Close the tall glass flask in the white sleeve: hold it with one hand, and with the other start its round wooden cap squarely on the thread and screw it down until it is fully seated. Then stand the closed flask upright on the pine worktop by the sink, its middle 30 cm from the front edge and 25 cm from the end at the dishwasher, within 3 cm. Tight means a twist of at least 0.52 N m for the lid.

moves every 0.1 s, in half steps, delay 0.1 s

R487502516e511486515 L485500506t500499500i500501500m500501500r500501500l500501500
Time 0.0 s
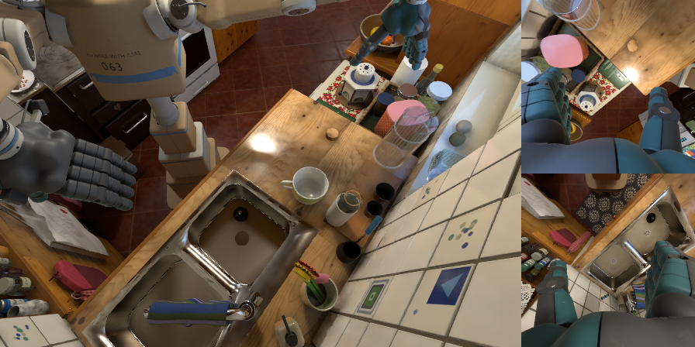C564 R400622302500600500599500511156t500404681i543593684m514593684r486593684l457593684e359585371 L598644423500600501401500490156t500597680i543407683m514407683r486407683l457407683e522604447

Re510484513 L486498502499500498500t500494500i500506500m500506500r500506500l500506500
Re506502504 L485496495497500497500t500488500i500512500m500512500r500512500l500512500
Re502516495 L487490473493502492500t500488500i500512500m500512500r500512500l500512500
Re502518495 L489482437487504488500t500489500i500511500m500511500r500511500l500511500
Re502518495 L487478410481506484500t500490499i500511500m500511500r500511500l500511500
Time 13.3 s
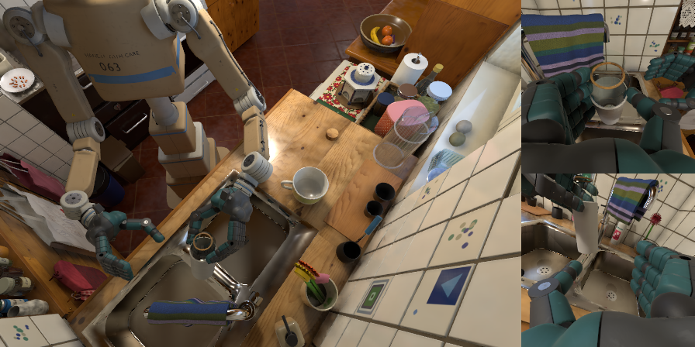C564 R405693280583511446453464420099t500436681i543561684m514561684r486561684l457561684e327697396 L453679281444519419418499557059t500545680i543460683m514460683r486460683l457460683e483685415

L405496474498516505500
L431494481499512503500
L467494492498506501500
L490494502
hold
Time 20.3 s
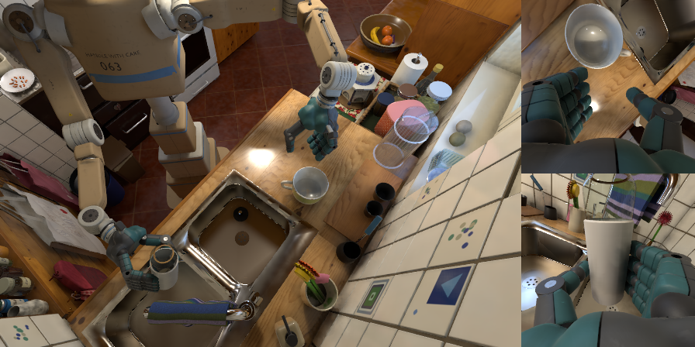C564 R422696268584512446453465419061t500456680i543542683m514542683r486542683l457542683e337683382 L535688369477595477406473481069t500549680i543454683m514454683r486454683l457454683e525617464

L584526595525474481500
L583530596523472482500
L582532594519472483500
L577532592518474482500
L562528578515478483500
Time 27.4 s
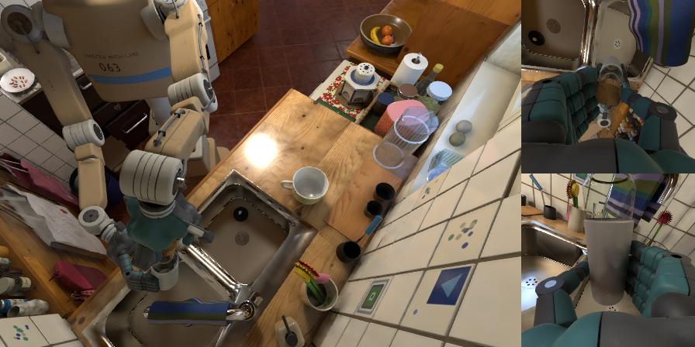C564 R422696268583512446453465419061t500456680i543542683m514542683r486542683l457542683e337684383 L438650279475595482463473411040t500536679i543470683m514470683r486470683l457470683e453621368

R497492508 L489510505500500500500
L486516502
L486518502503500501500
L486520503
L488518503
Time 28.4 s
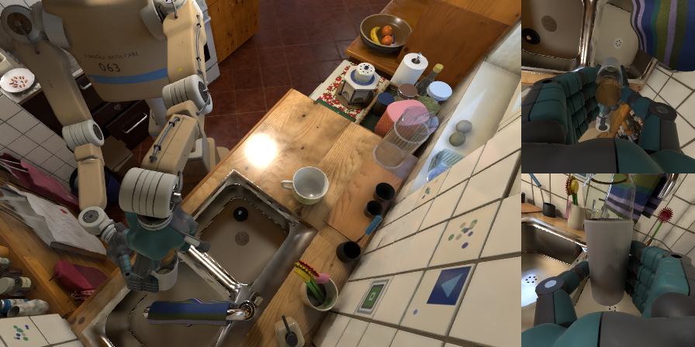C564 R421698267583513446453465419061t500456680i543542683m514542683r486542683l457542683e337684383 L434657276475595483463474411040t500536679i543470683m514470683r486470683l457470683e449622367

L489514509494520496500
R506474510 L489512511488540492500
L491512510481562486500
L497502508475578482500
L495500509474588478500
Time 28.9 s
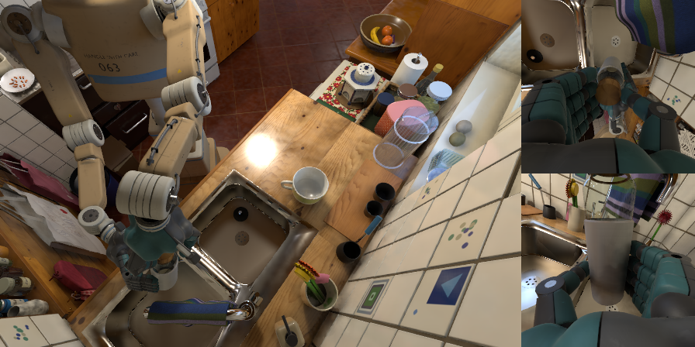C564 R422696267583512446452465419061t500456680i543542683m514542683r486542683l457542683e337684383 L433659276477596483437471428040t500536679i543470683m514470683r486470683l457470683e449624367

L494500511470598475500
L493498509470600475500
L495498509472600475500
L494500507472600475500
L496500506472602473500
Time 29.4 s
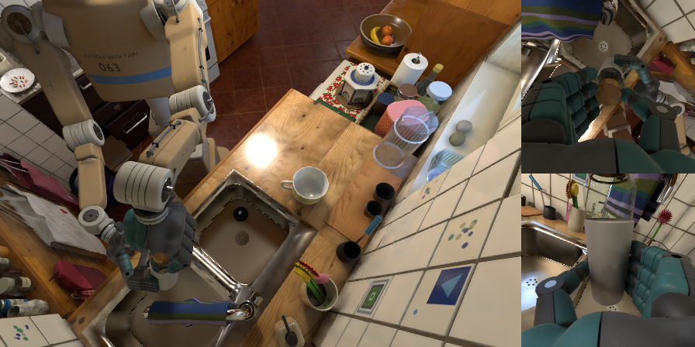C564 R422696268583512446452466419061t500456680i543542683m514542683r486542683l457542683e337684383 L433659277480595476402482513040t500536679i543470683m514470683r486470683l457470683e450632368

L496500506472600473500
L496498506472600475500
L498500505474600474500
L498498505472600473500
L498500505472600473500
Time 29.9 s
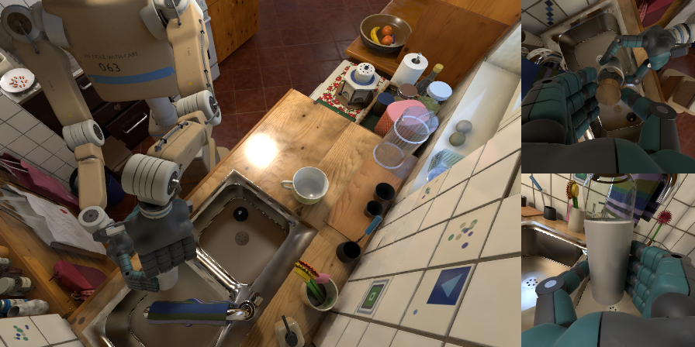C564 R422696268583511446452466419061t500456680i543542683m514542683r486542683l457542683e337684383 L434659277477593470456517588040t500536679i543470683m514470683r486470683l457470683e453638370

L498500505472598475500
L497498503472600475500
L497498503472600473500
L497498503472600473500
L498498505472598473500t500478494m500510497
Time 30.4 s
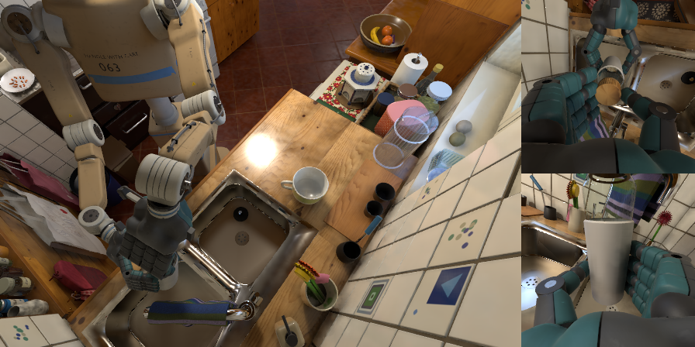C564 R422696268584511446453465419061t500456680i543542683m514542683r486542683l457542683e337684383 L434660277470591470550542576040t500536679i543470683m514470683r486470683l457470683e456639371

L498498505472600473500
L498498505472600473500
L496498506473592476500
L496498506476580479500
L496498506480566482500
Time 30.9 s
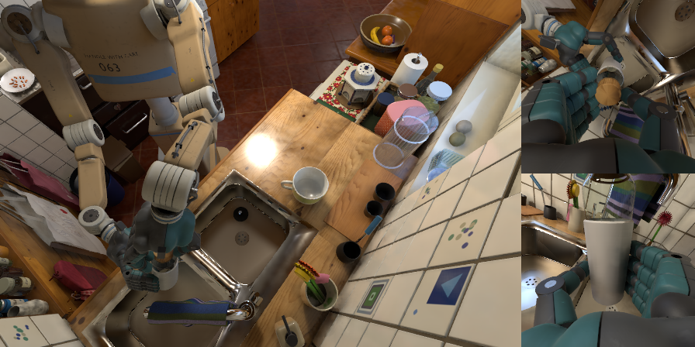C564 R422696268584511446453465419061t500456680i543542683m514542683r486542683l457542683e337684383 L434660276466591475594533492040t500536679i543470683m514470683r486470683l457470683e456633370

L496496506482556483500
R497492508 L496498506486544486500
L494496507489536489500
L495496509490528491500
L495496509491524493500
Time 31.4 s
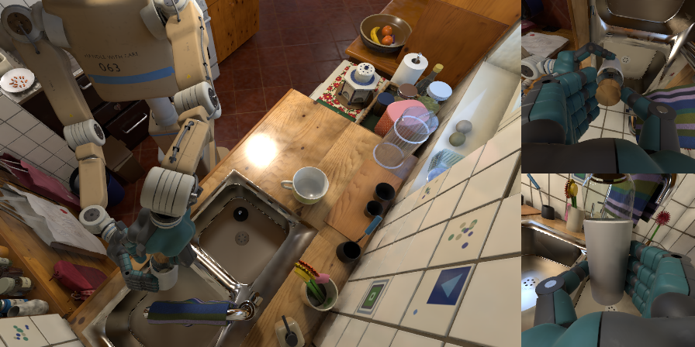C564 R422696268583511445451465420060t500455680i543541683m514541683r486541683l457541683e337685384 L434660276466592479581518444039t500535679i543470683m514470683r486470683l457470683e454629369

L497498508494516496500
L496496506497510497500
hold
hold
hold
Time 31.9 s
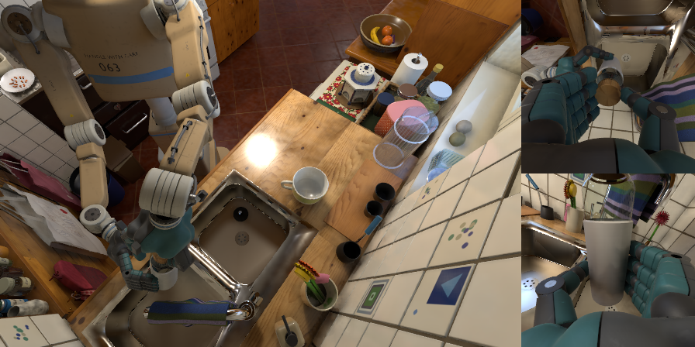C564 R422696267582511444451465420060t500455680i543541683m514541683r486541683l457541683e338685384 L434660276466592480575513435039t500535679i543470683m514470683r486470683l457470683e453628368

L496496510494516496500
L496498510491526493500
L495498509491526493500
L495496509493522494500
Lr500512497
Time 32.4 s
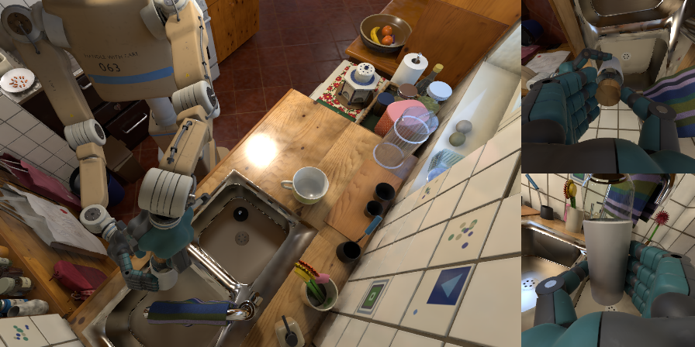C564 R422696268582511444450465421060t500455680i543541683m514541683r486541683l457541683e338685384 L434660276467592480568509427039t500535679i543470683m514470683r486470683l457470683e453628368

Rt500527493i500491499m500491499r500491499l500491499 L495496509497510497500
L495496509497510497500
hold
hold
hold
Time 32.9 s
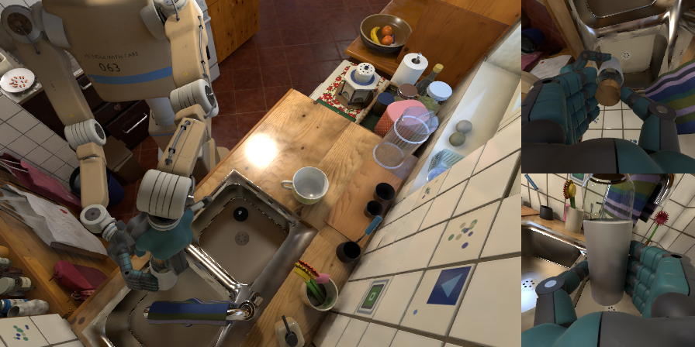C564 R422695267582510444450465421060t500455680i543541683m514541683r486541683l457541683e338685385 L434660276467593481564507423039t500535679i543470683m514470683r486470683l457470683e453626368

L496498510497508497500
Rt500513498i500496500m500496500r500496500l500496500 L496498510497506499500
Rt500500499i500501500m500501500r500500499l500500499 L496496510498500501500
Rt500499500r500501500l500501500 L497496510500496500500
Rt500499500i500502500m500502500r500502500l500502500 L497496508501496502500
R493492509t500499500i500502500m500502500r500502500l500502500 L495496509501496502500
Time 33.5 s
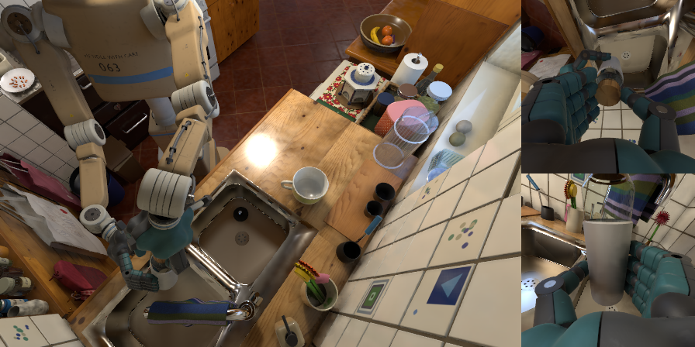C564 R422696268583511445451465420063t500453680i543542683m514542683r486542683l457542683e337685384 L434660276467592481565507424039t500535679i543470683m514470683r486470683l457470683e453628368

R486492514t500498500i500503500m500503500r500503500l500503500
R470492523t500491500i500509500m500508500r500508500l500508500
R448490536t500487500i500510501m500510501r500510501l500510501 L497492510
R437488546t500488500 L506492515499498503500
R437488546t500494500i500505500m500505500r500505500l500505500 L522494523497498508500
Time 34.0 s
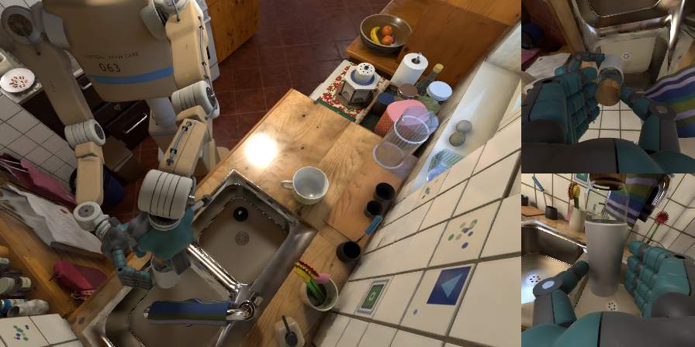C564 R416694271583512446452465419076t500448680i543549683m514549683r486549683l457549683e334690388 L434660276467592481566508426039t500535679i543470683m514470683r486470683l457470683e453628368

R452490535t500498500 L549498536496496512500
R474494521 L578500552497494519500
R490494513t500501500i500501500m500501500r500501500l500501500 L595494569498492522500
L601490582498492522500
L596486591499494520500
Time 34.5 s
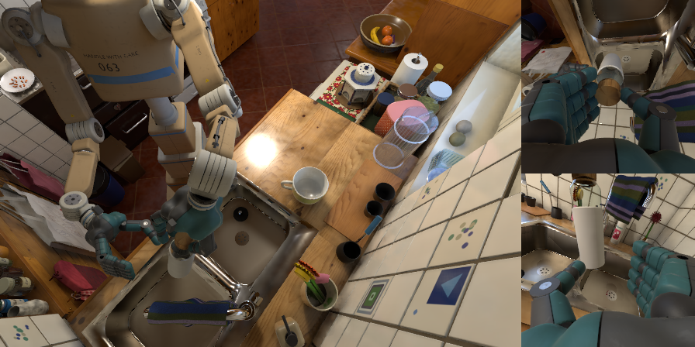C564 R405693279583512446453465419086t500442680i543554683m514554683r486554683l457554683e327696396 L450660287457587477569515429039t500535679i543470683m514470683r486470683l457470683e471640376

L591484595502494516500
R494496502500500500500 L585480597503494512500
L583478598502496510500
L584478600504496509500
R497496503 L585478601506496508500
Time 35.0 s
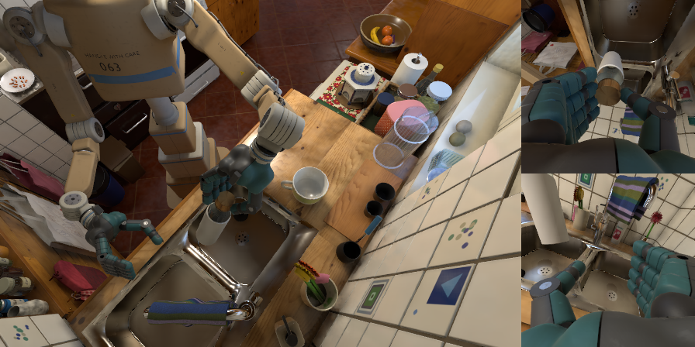C564 R405693279584512446453465419086t500442680i543554683m514554683r486554683l457554683e327696395 L475657311449582474571524433039t500535679i543470683m514470683r486470683l457470683e498647398

L584478604507496506500
L581478603505496502500
L581478603506496500500
L580480606507496497500
R497496503 L581482603508496494500
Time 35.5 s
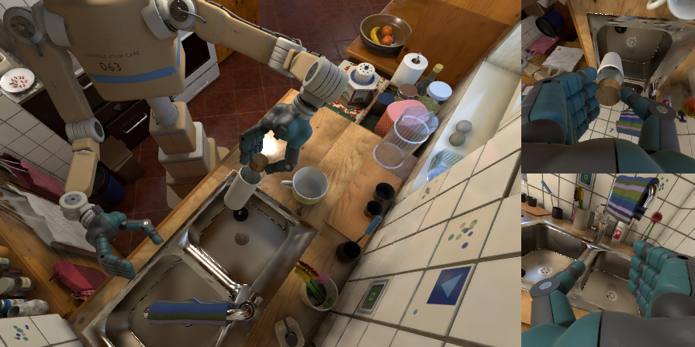C564 R405693279584512446453465419086t500442680i543554683m514554683r486554683l457554683e327696395 L498653338448582477573529438039t500535679i543470683m514470683r486470683l457470683e518637426

L584484604511496491500
L586490603513494488500
L585496601514494486500
L590504597517494478500
L592514588519494473500
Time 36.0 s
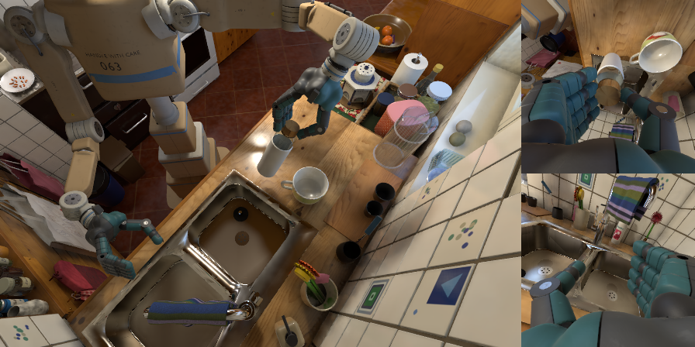C564 R405693279584512446453465419086t500442680i543554683m514554683r486554683l457554683e326696395 L522651365457589483579527445039t500535679i543470683m514470683r486470683l457470683e525617452

L592528572519494468500
L588542550520494464500
L573544531517494463500
L550540512513496469500
L528524504509498479500
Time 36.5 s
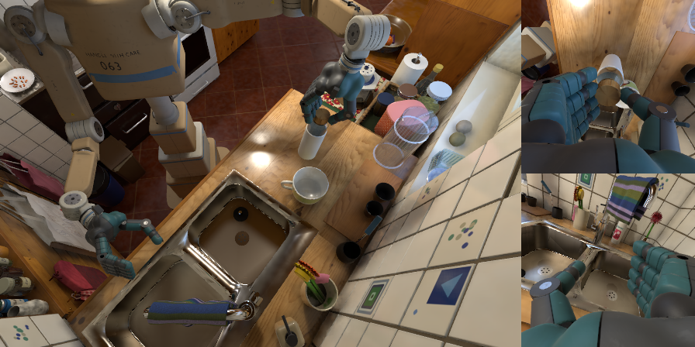C564 R405693279584512446453465419086t500442680i543554683m514554683r486554683l457554683e326696395 L548661380486599497587511452039t500535679i543470683m514470683r486470683l457470683e524612457

hold
L496496506t500479495r500513496
R495496504
L495496509502498499500
L496496506502496499500
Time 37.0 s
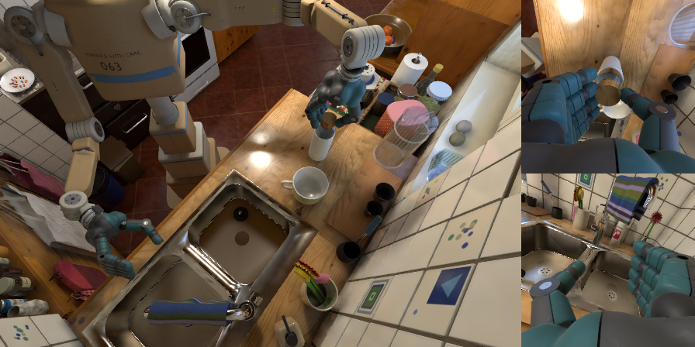C564 R405693279584512446453465419086t500442680i543554683m514554683r486554683l457554683e326696395 L552665380494600501588505453039t500535679i543470683m514470683r486470683l457470683e525617455

hold
hold
L495496509498498501500
L496498510497498499500
L499504509497496497500
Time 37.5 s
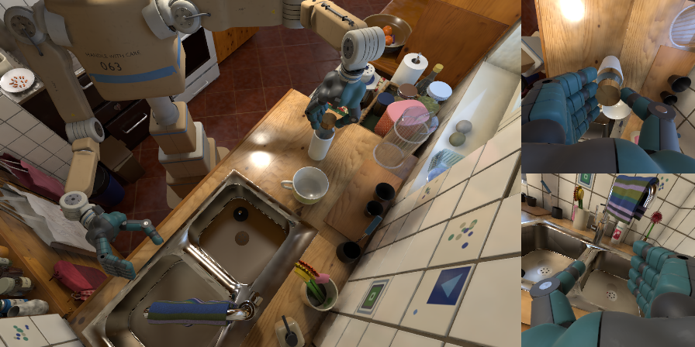C564 R405693279584512446453465419086t500442680i543554683m514554683r486554683l457554683e326696395 L552665379494600502589506455039t500535680i543470683m514470683r486470683l457470683e525618454

L499512507497496497500
L499514507495496498500
L499512507t500484496i500507498m500508498r500510497l500507498
L497504508497498499500t500495499i500502499m500503499r500503499l500502499
Lt500501500i500499500m500499500r500499500l500499500
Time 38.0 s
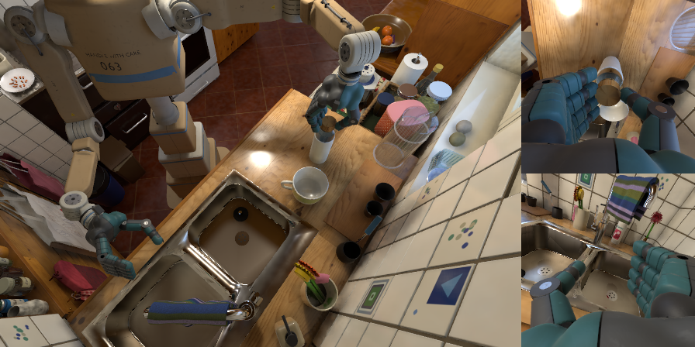C564 R405693279584512446453465419086t500442680i543554683m514554683r486554683l457554683e327696395 L553670379496600499591503458039t500535680i543470683m514470683r486470683l457470683e525615458

Lt500501500i500499500m500498500r500499500l500499500
Lt500502500i500498500m500498500r500498500l500498500
Lt500502500i500497500m500497500r500497500l500497500
Lt500505500i500493500m500493500r500493500l500494500
Lt500506500m500492500r500493500l500494500
Lt500507500m500495500l500495500
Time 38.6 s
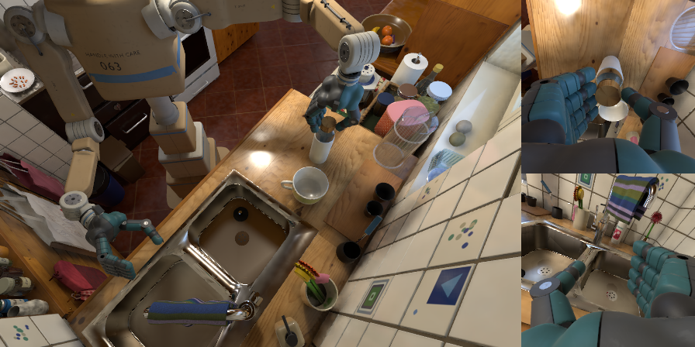C564 R405693279584512446453465419086t500442680i543554683m514554683r486554683l457554683e327696395 L553670379496600498591503458047t500539680i543466683m514466683r486466683l457466683e525615458

Li500497500
Lt500504500
hold
Lt500500501
Lt500499500
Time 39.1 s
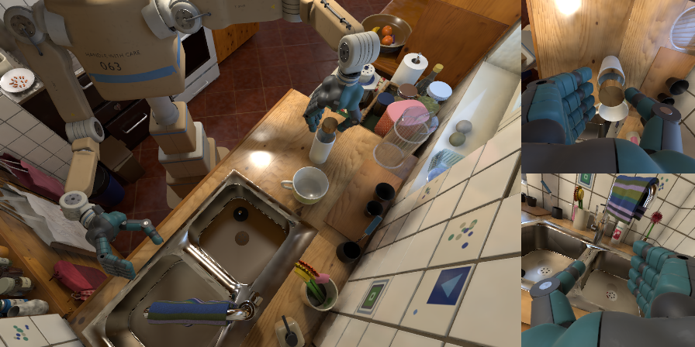C564 R405693279584512446453465419086t500442680i543554683m514554683r486554683l457554683e327696395 L552670379496600498591503458058t500545680i543461683m514461683r486461683l457461683e525615458

Lt500497500
L496494506t500497500
L496490506
L496482506t500502500i500495500m500495500r500495500l500495500
L496460506497500499500t500510500i500490500m500490500r500490500l500490500
L496440506495500498500t500513500i500488500m500488500r500488500l500488500
L495426509t500510500
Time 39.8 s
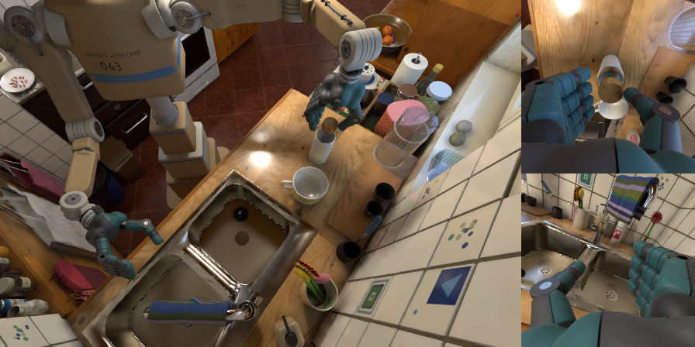C564 R405693279584512446453465419086t500442680i543554683m514554683r486554683l457554683e327696395 L553666379496600498591503458062t500545680i543457683m514457683r486457683l457457683e524614457

L493422509495500498500t500505500
L494428511495500498500
L495436513497500497500
L493450514497500499500
L493464514497500499500
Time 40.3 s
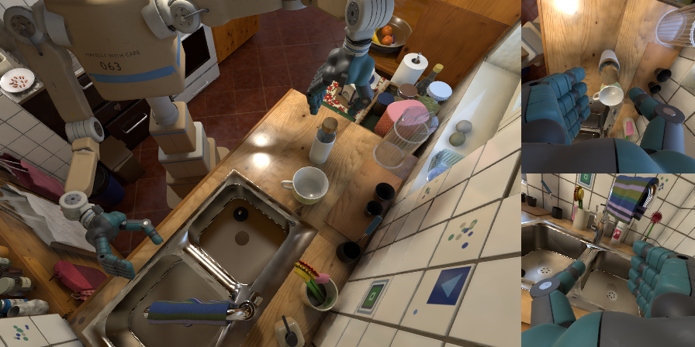C564 R405693279584512446453465419086t500442680i543554683m514554683r486554683l457554683e327696395 L553647379498600494591499458079t500554680i543449683m514449683r486449683l457449683e523606457

L494482511
hold
hold
hold
hold
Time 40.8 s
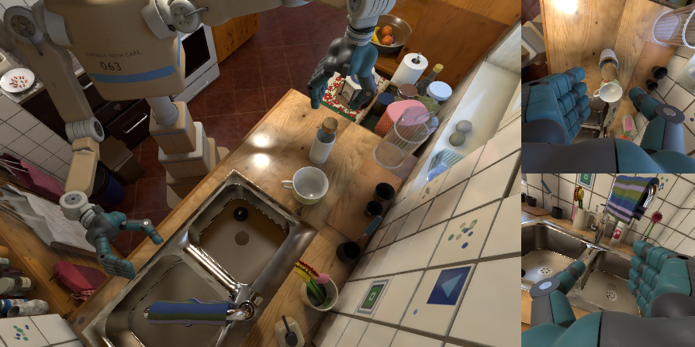C564 R405693279584512446453465419086t500442680i543554683m514554683r486554683l457554683e327696395 L552642379498600493591498458079t500554680i543449683m514449683r486449683l457449683e523604457

L494496511
hold
hold
hold
L495500509
hold
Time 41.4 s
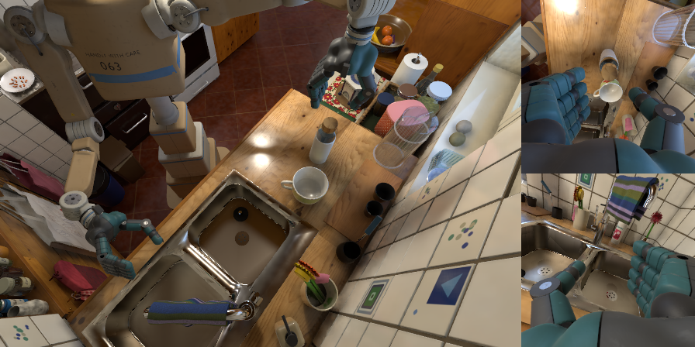C564 R405693279584512446453465419086t500442680i543554683m514554683r486554683l457554683e327696395 L552642380498600493591498458079t500554680i543449683m514449683r486449683l457449683e523604457

hold
hold
hold
hold
hold
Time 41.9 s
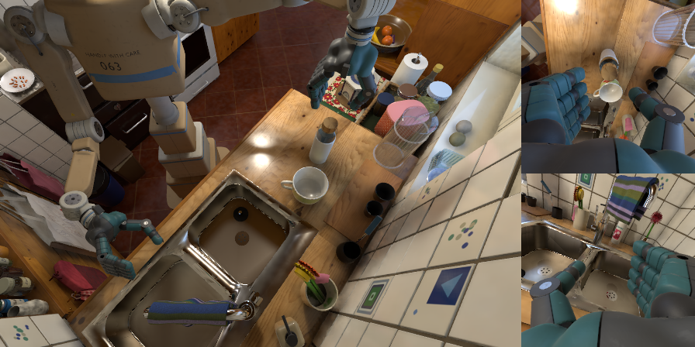C564 R405693279584512446453465419086t500442680i543554683m514554683r486554683l457554683e327696395 L552642379498600493591498458079t500554680i543449683m514449683r486449683l457449683e523604457

hold
hold
hold
hold
hold
hold
hold
hold
hold
hold
hold
hold
hold
hold
hold
hold
hold
hold
hold
hold
hold
hold
hold
hold
hold
hold
hold
hold
hold
hold
hold
hold
hold
hold
hold
hold
hold
hold
hold
hold
hold
hold
hold
hold
hold
hold
hold
hold
hold
L495498509
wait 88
done
